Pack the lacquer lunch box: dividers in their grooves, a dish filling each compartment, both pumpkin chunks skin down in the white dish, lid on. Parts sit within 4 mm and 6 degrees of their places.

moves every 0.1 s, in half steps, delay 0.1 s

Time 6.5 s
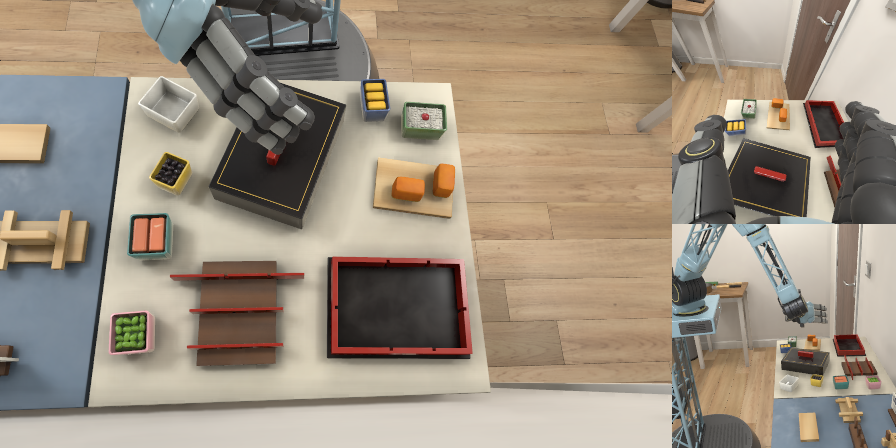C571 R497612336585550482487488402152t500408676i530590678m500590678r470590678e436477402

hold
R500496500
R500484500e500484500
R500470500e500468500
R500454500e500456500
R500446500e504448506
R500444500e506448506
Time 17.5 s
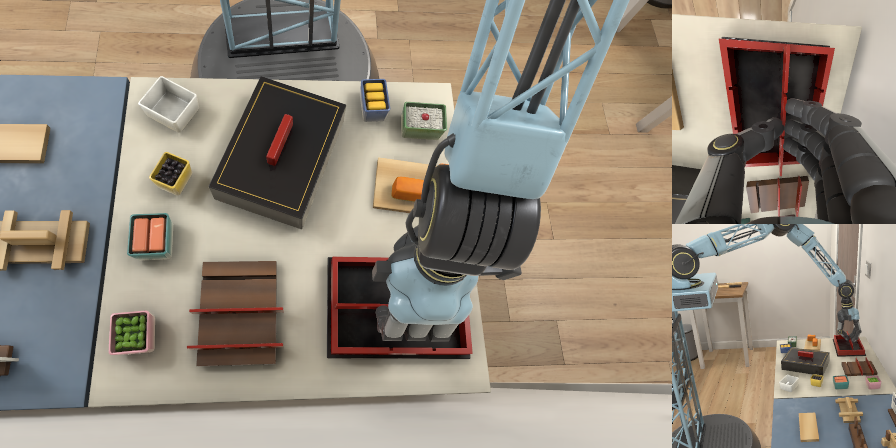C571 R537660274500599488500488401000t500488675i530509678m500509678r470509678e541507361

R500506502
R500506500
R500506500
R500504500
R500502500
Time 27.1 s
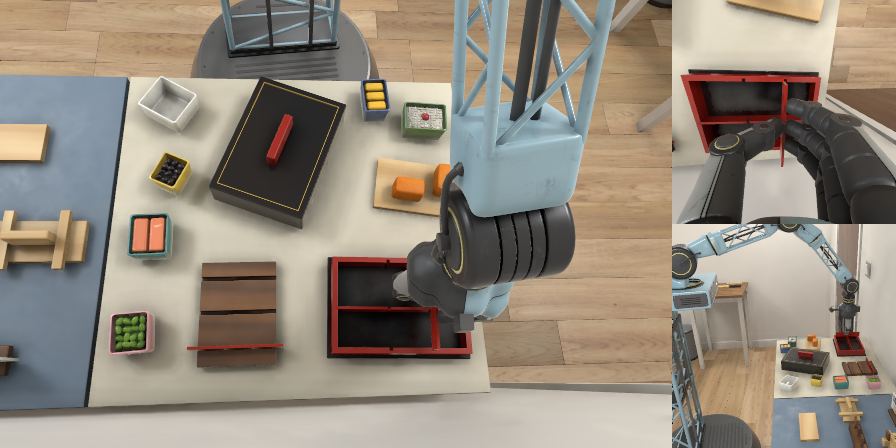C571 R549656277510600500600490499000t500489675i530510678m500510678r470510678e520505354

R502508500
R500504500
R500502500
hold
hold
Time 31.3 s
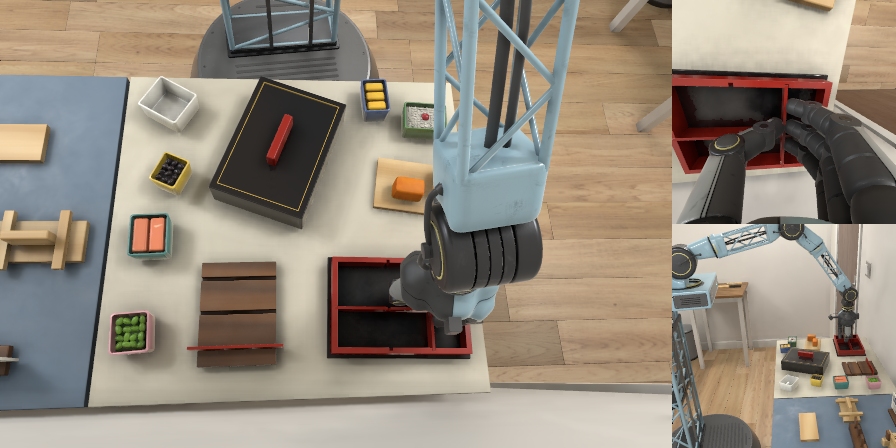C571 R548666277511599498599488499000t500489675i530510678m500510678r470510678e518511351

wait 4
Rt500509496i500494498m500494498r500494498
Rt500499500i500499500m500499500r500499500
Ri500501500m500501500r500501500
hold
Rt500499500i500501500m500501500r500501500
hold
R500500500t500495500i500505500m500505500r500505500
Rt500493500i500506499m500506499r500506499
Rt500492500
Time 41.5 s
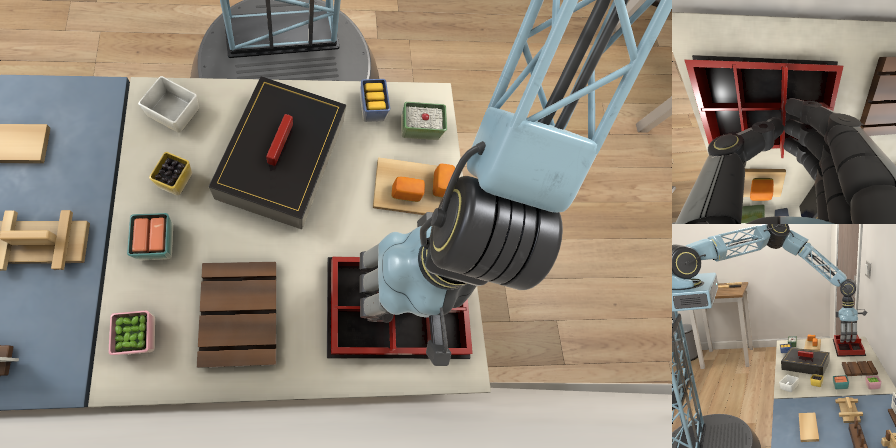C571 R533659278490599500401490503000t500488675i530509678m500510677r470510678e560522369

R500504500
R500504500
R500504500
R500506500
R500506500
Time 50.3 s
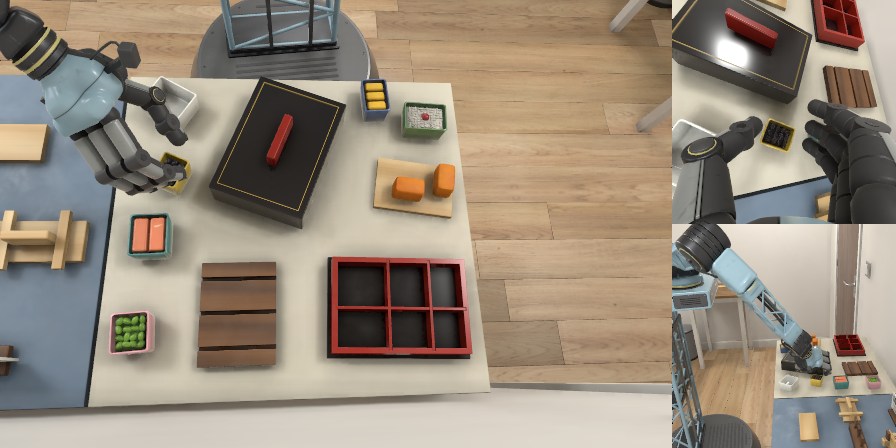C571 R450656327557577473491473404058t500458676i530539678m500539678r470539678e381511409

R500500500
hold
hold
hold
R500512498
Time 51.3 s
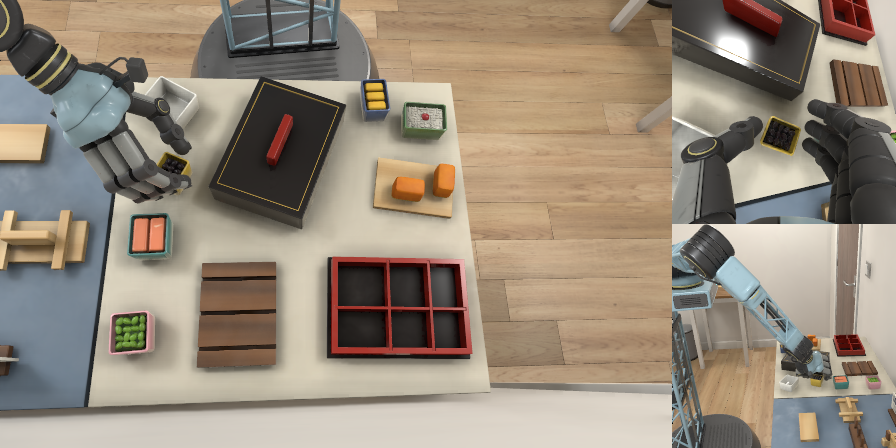C571 R450663327557578473492473404055t500460676i530538678m500538678r470538678e381517407

Rt500505500i500495500m500495500r500494500
Rt500506500i500495500m500494500r500494500
Rt500502500i500499500m500499500r500499500
Rt500504499i500498499m500498499r500498499
Rt500503499
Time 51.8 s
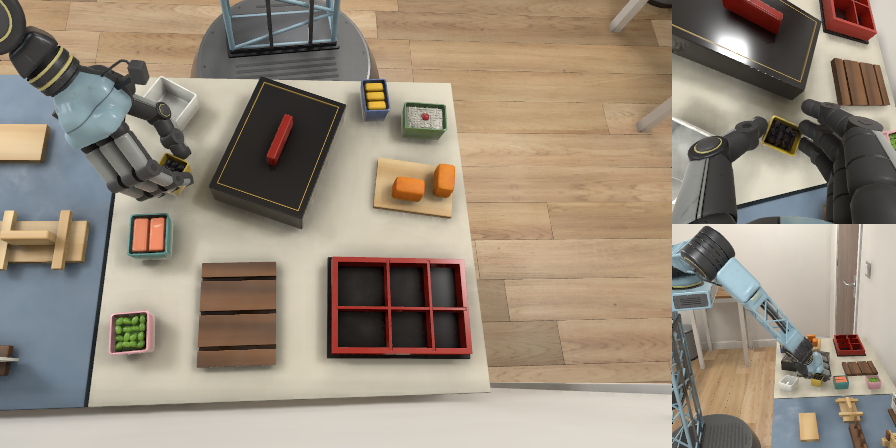C571 R450663326557578473492473404041t500466676i530531678m500531678r470532679e381517407

Rt500504499i500498500m500498500r500496499
Rm500499500
hold
R500498500
R500488500
R500472500
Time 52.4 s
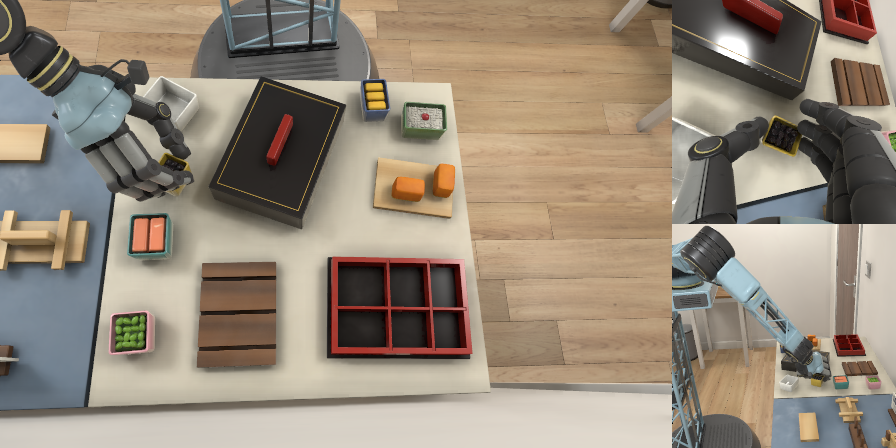C571 R450662326557578473492473404039t500467676i530529678m500529678r470532678e381516407

R506444496
R517424491500498500500
R542428477500494500500
R569446461500492500500
R592470449502490500500
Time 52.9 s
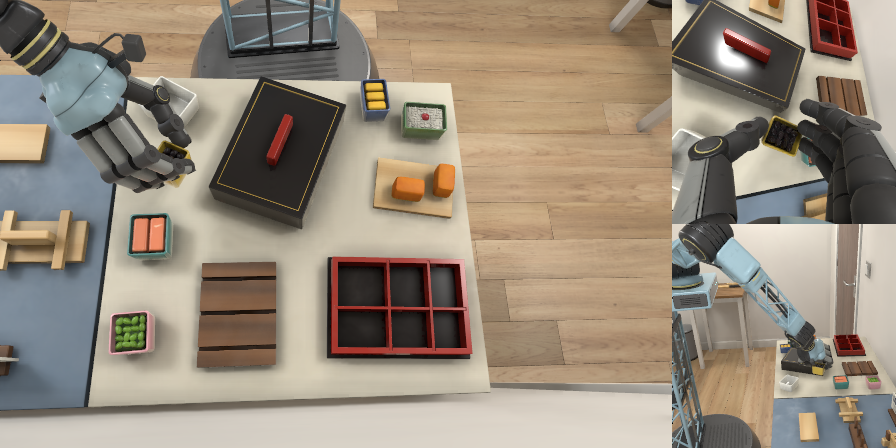C571 R458647322557578474495472404039t500467676i530529678m500529678r470532678e386503404

R603486442502488500500
R609496440500488500500
R609498440498488500500
R607498440498488500500
R609498440500488500500
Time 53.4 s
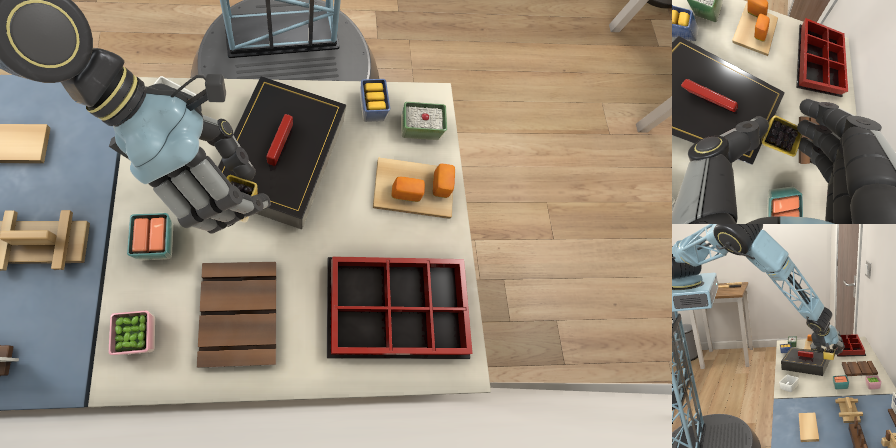C571 R484645307560578481505473404039t500467676i530529678m500529678r470532678e403504383

R609496440500488500500
R607496438500488500500
R607496440498488500500
R607498440498490500500
R607498442500490500500
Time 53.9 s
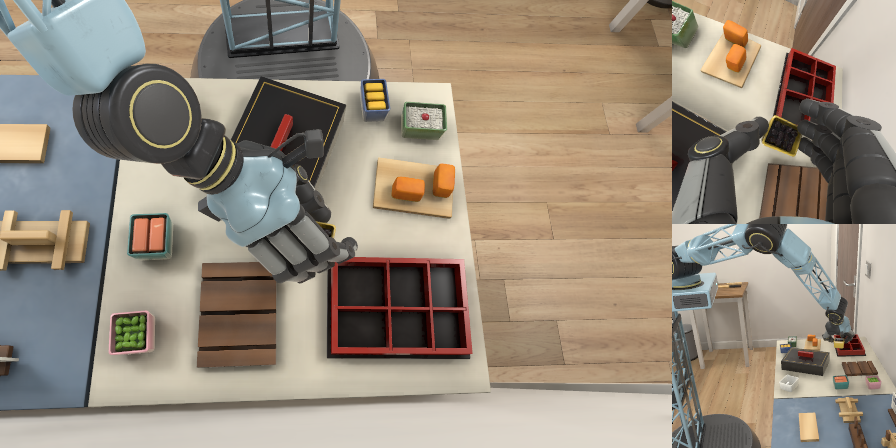C571 R512645292562578488515473405039t500467676i530529678m500529678r470532678e425507366

R607496440500490500500
R607496438498488500500
R607498440498488500500
R607498440498488500500
R607500442498490500500
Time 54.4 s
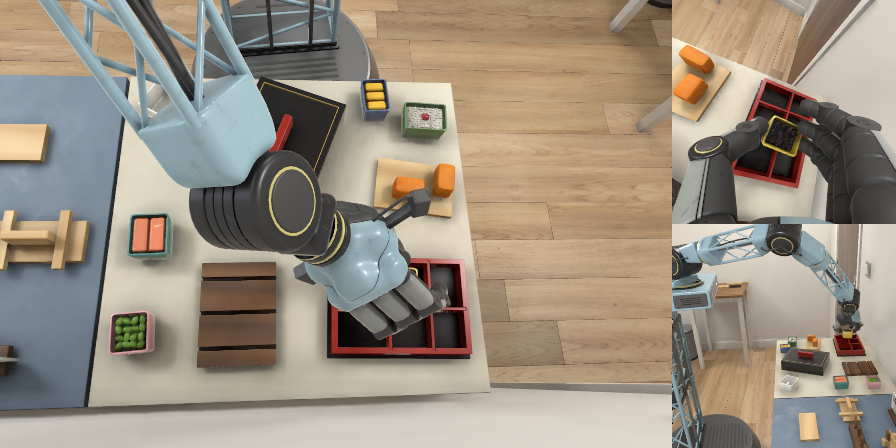C571 R540644277563578495525473407039t500467676i530529678m500529678r470532678e449514353

R594518449498492500500
R575534460
R544540475500498500500
R517534489
R500520498
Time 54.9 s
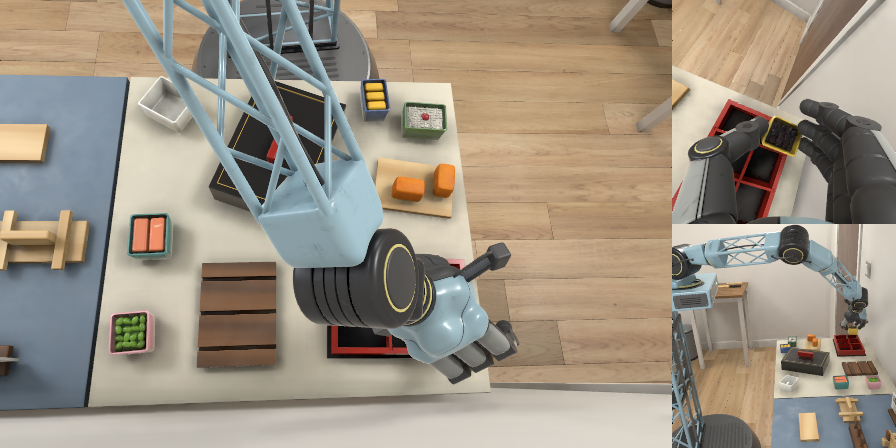C571 R556651268563578498530474408039t500467676i530529678m500529678r470532678e465526347

hold
hold
hold
hold
hold
R500506502498498500500
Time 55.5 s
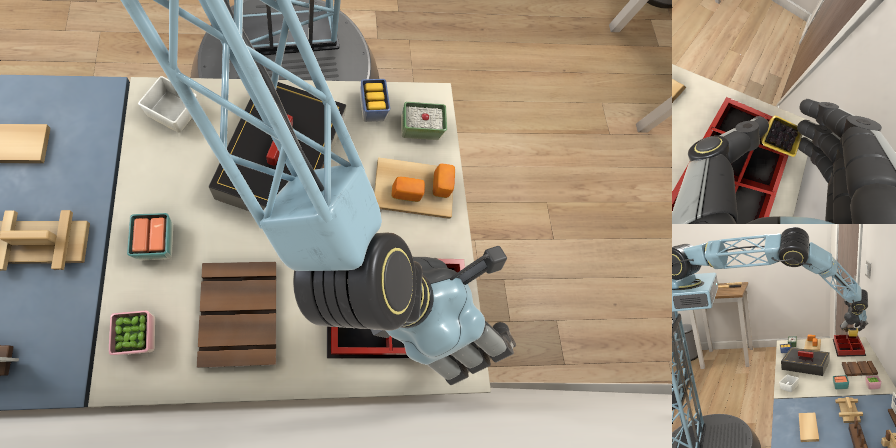C571 R556652268563578497529473408039t500467676i530529678m500529678r470532678e465527347

R500514504500494500500
R500518504
R500516500500498500500
R500514500
R500516500
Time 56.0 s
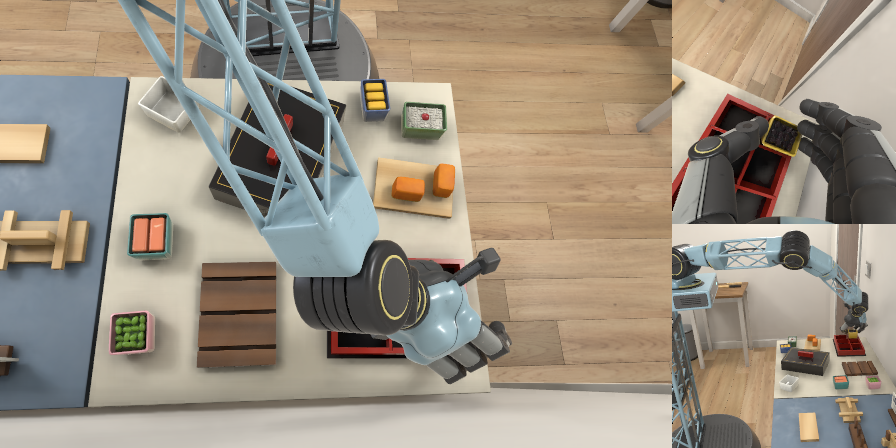C571 R556656268563578499532473409039t500467676i530529678m500529678r470532678e466531346

R500518500
R500518500
R500514500
R500510500
hold
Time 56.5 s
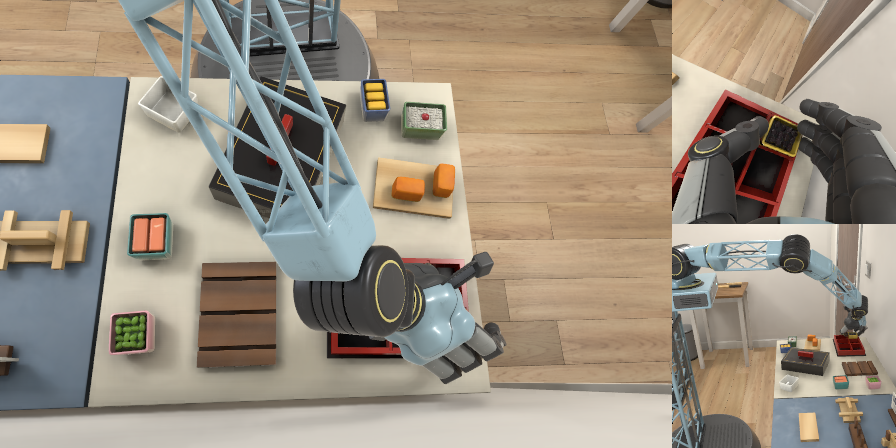C571 R556660268563578499532473409039t500467676i530529678m500529678r470532678e466534346

hold
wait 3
R500502502t500501500r500498500
Rt500499500r500499500
Ri500501500m500501500r500501500
R500500500t500499500
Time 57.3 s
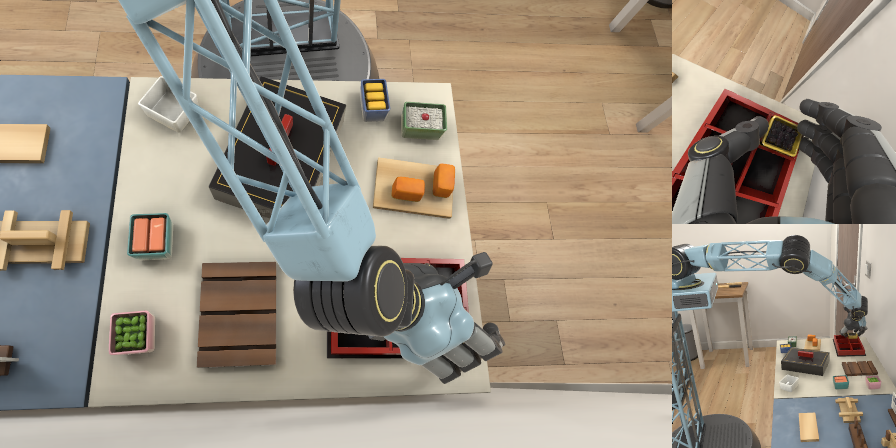C571 R556660268563578499532473409040t500466676i530529678m500529678r470533679e466534346

Rt500499500i500502500m500502500r500501500
Rt500498500i500502500m500502500r500501500
Rt500494500i500506500m500506500r500505500
Rt500492500i500509500m500508500r500507500
Rt500494500m500507500r500505500
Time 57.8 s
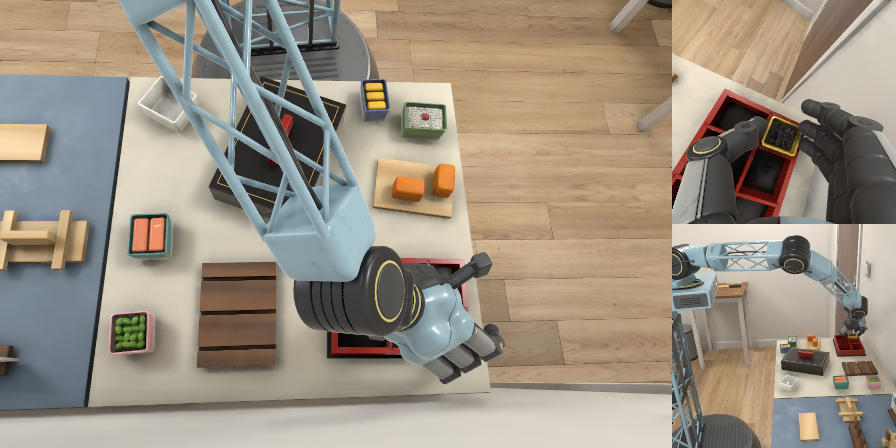C571 R556660268563578499532473409047t500463676i530533678m500533678r470536679e466535346

Rt500497500
R500498500m500502500
R500488500
R498474502t500499500i500501500m500502500r500501499
R487454509500504500500t500495500i500505500m500505500r500505499
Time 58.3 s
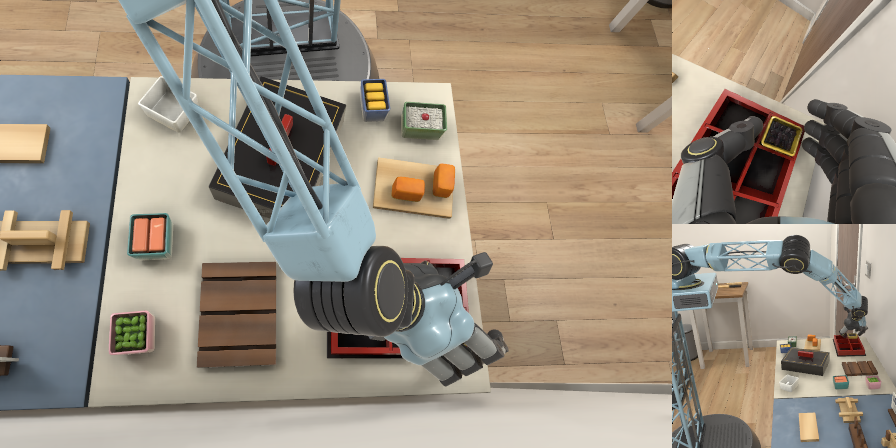C571 R556659268563578499532473409057t500459676i530539678m500539678r470539679e466532346

R474438520500508500500t500492500i500508500m500508500r500508500
R453438537500520500500t500490500i500510500m500510500r500510500
R436450551502530500500t500492500
R419470566502542500500
R412482574502550498500
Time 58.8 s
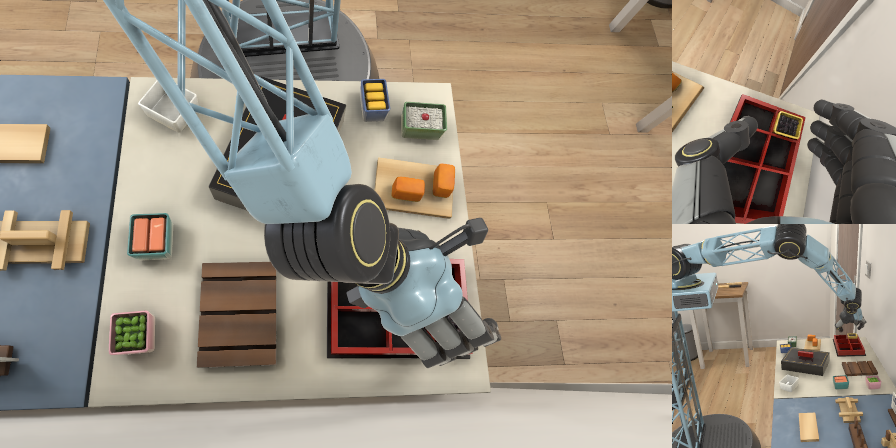C571 R545646276561578488516473405076t500449676i530549678m500549678r470549678e450512353

R406494581502554498500
R401498583502558498500
R399500585502560500500
R399500585502560500500
R399500585502558498500
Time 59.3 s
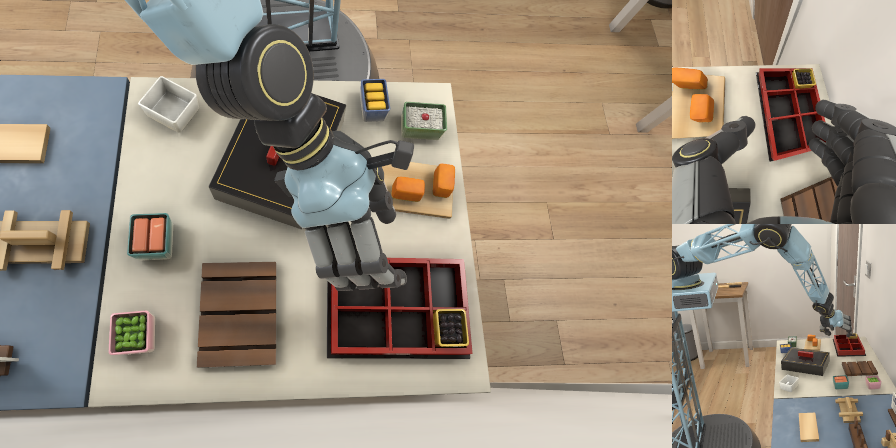C571 R520644296549578460467474409079t500448676i530550678m500550678r470550678e423503368

R401502585502558498500
R399502583502560498500
R401502583500560500500e413536566
R403502583500560500500e419542564
R402502581500560500500e429542561
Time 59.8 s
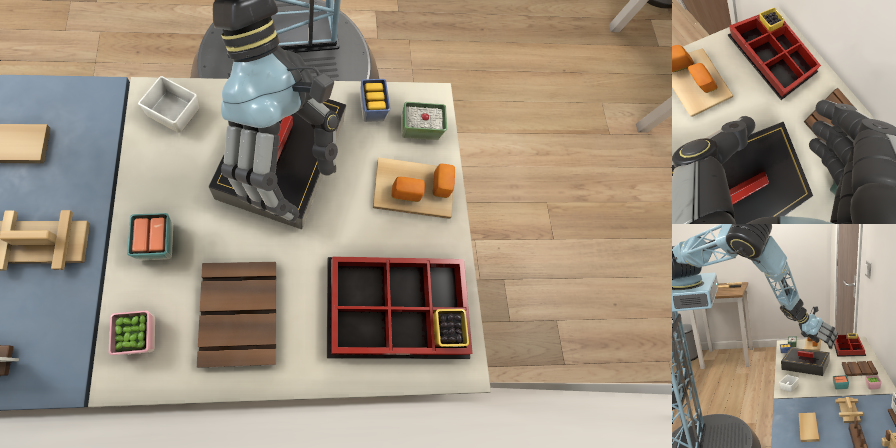C571 R494645318524577441426476438079t500448676i530550678m500550678r470550678e399510386

R402502581500562498500e437542557
R404502579500562500500e444544554
R402502579500562500500
R402504577500560500500
R402510577500560500500
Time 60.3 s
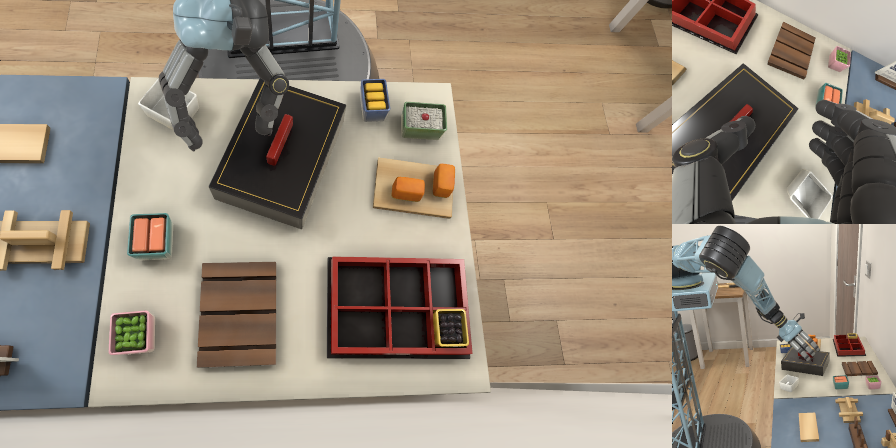C571 R468644338492577437404478485079t500448676i530550678m500550678r470550678e384520401

R404516575500558500500e460550553
R415532566500548500500e462560553
R432548553500534500500
R458554531500518502500
R481544513500508502500
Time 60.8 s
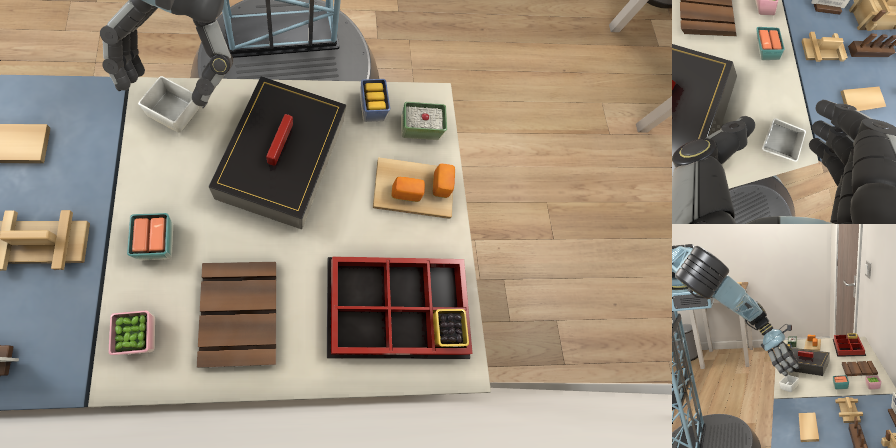C571 R446651355469577445405479524079t500448676i530550678m500550678r470550678e375533414

R496528504
hold
hold
hold
hold
R498512496
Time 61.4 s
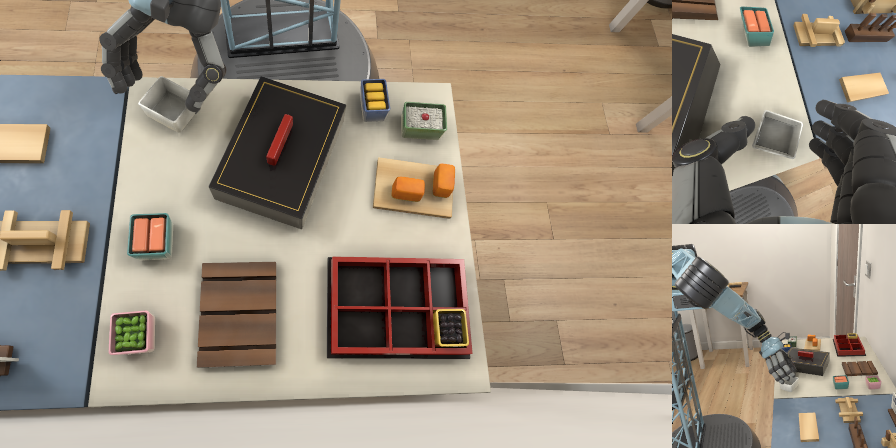C571 R445656356468577445406478526079t500448676i530550678m500550678r470550678e375536413

R498526496500500498500
R498532496e498530506
R498528500t500502500i500498500m500498500r500498500
R500518500t500505500i500495500m500495500r500495500
R502508500t500509500i500491500m500491500r500491500
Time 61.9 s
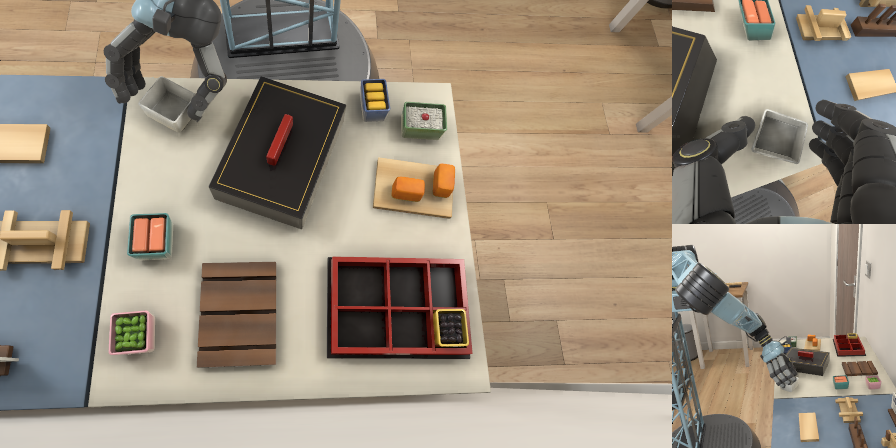C571 R444662356468577445406479526078t500448676i530549678m500549678r470549678e375542413

Rt500506500i500495500m500500501r500500501
Ri500498500m500498500r500498500
Rt500503500i500499500m500498500r500498500
R500500500
Ri500498500m500497500
Rt500503500m500498500r500497500
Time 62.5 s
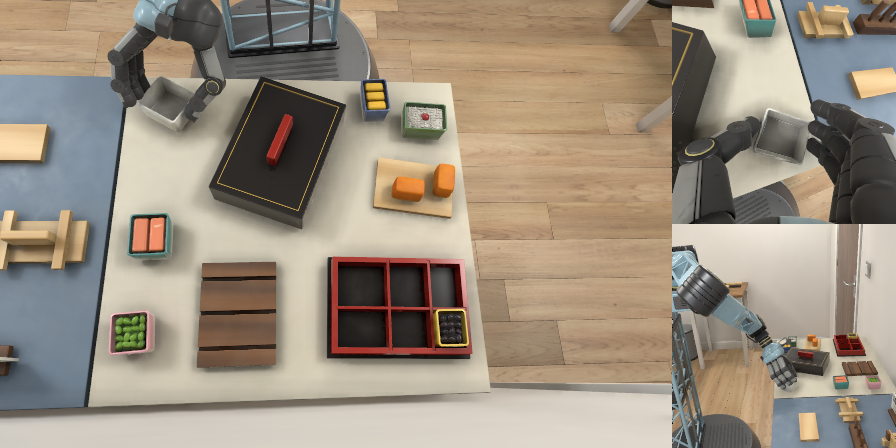C571 R444663356468577445406479526063t500456676i530542678m500542678r470543678e375542413

Ri500498500m500498500
Rm500498500r500497500
R500498500i500498500r500496500
R500488500t500503500m500498500
R500472500
R504448496t500504499
R511428489500496500500e502436500
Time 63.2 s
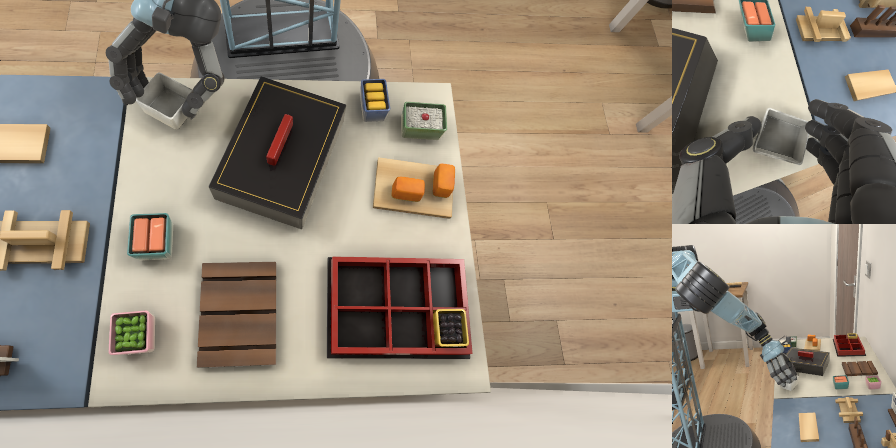C571 R445657355468577445406479526060t500457676i530540678m500540678r470543679e375537413

R526418476502492500500e511428489
R539422461500490500500
R558440444500488500500
R573458431500486500500
R584476422500486500500e552492420
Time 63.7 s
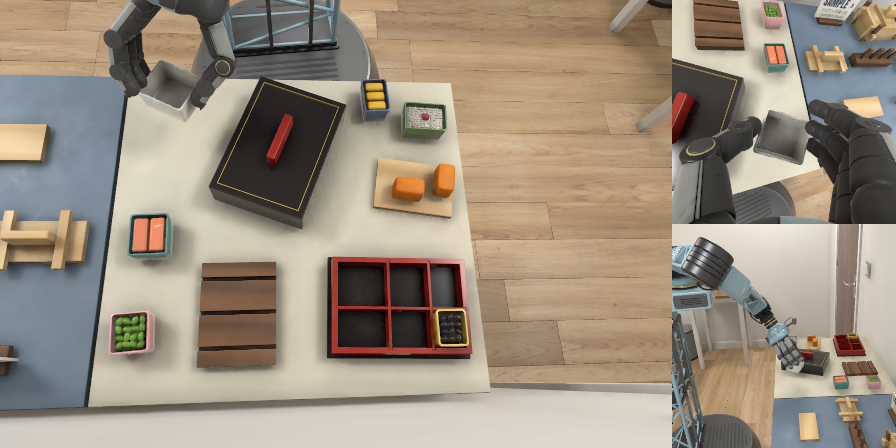C571 R456641345473578443404479517059t500457676i530540678m500540678r470543679e382522404

R586488418500486500500e554504420
R586496418500484500500e558508422
R586496418498484500500e556504428
R586496420498484500500e559508432
R586496420500484500500e557508438
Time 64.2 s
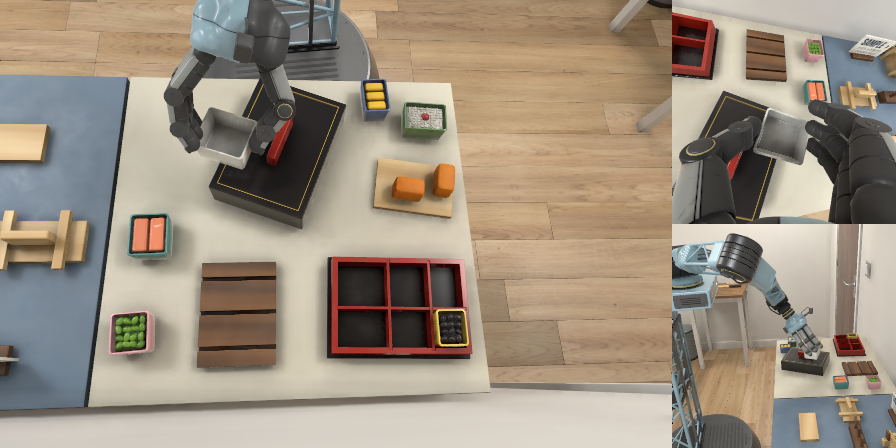C571 R479639324481577440402479504059t500457676i530540678m500540678r470543679e397524384

R586498420500484500500
R586496420500486498500
R586496420498484498500
R586496420498484500500e562508451
R586498420498484500500e562510453
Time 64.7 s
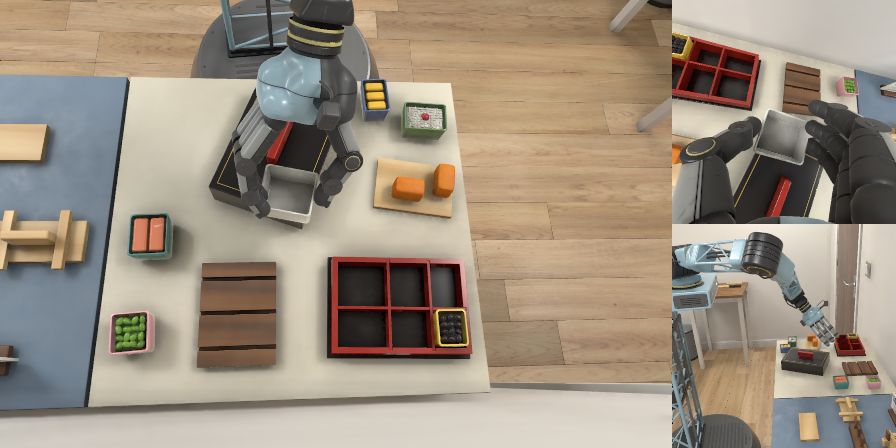C571 R501638303489577438403479491059t500457676i530540678m500540678r470543679e413525369

R586502420500484500500e564514455
R582512420500484500500
R578528428500486498500
R563546443498490498500
R543558461498492500500e538556477
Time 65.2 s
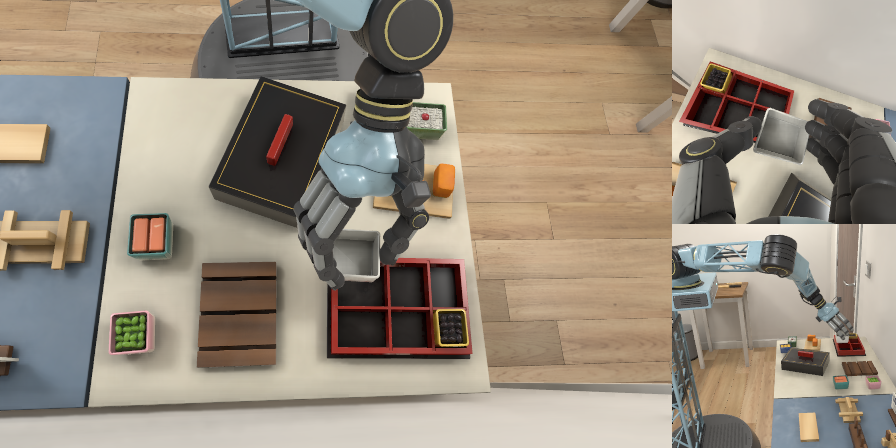C571 R522643284496578437404479480059t500457676i530540678m500540678r470543679e430530358

R519554481e517550485
R504540494
R498520500
hold
hold
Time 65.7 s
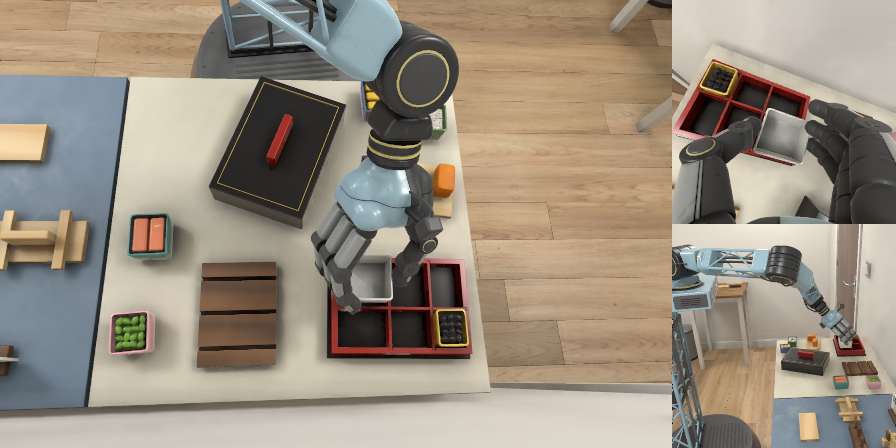C571 R524652281497577437405478478059t500457676i530540678m500540678r470543679e433538356

R498500502
hold
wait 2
R500504500
R502510500
R502514500
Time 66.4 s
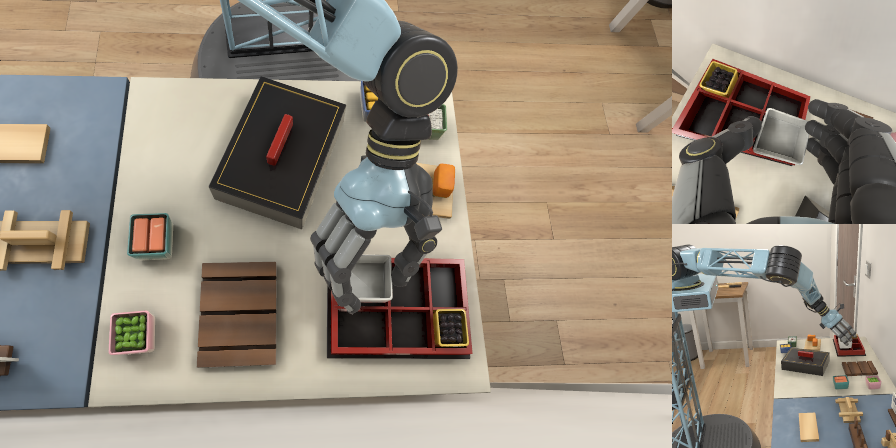C571 R524652281497577437405478478059t500457676i530540678m500540678r470543679e433539356

R500516500
R500516500
R500518500
R500520500
R500520500
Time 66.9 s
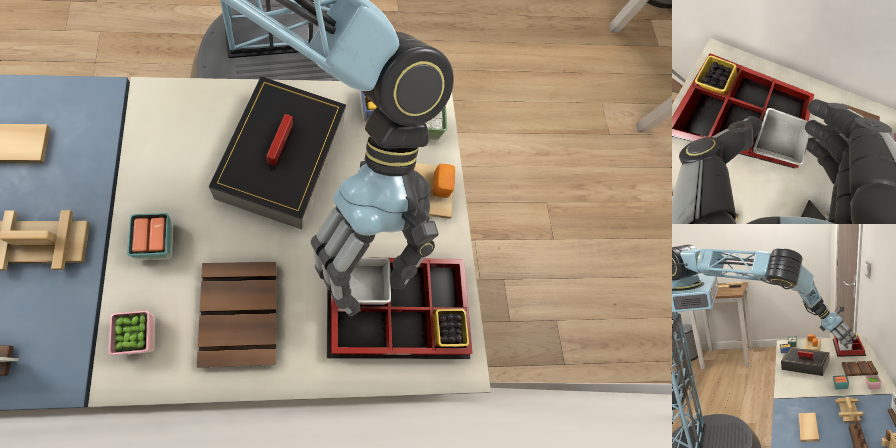C571 R524657281497577437405479478059t500457676i530540678m500540678r470543679e434542356

R500514500
R500510500
hold
R500502502
hold
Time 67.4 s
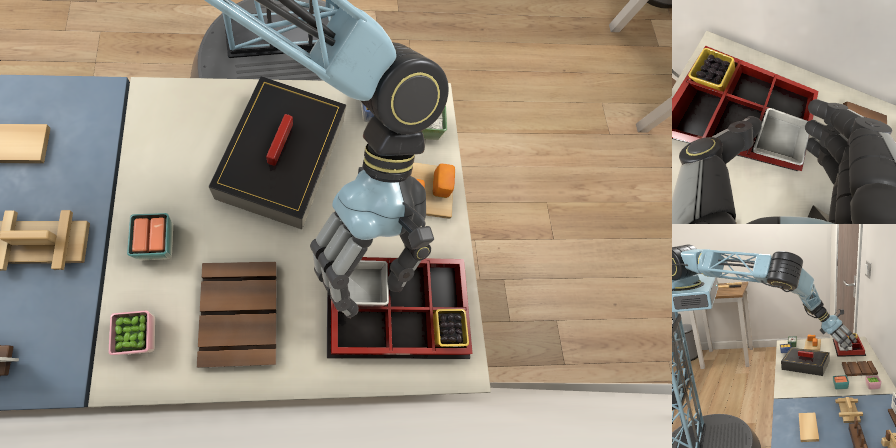C571 R524660281497577437405479478059t500457676i530540678m500540678r470543679e435543356

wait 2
R500500500t500501500r500498500
R500502500t500499500r500499500
Ri500501500m500501500r500501500
Rt500499500
Rt500499500i500502500m500502500r500502500
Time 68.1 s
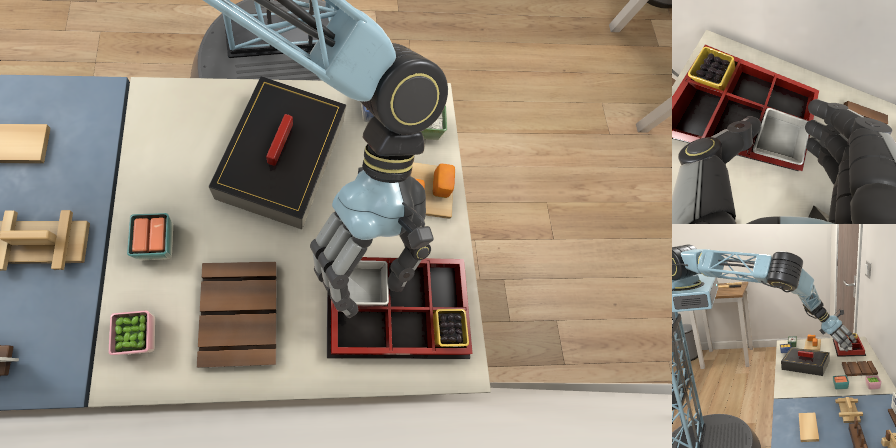C571 R524660281497577437405479478061t500456676i530541678m500540678r470544679e435544356

Rt500499500i500502500m500502500
Rt500495500i500506500m500506500r500505500
Rt500492500i500509500m500509500r500507500
Rr500505499
Rr500502499
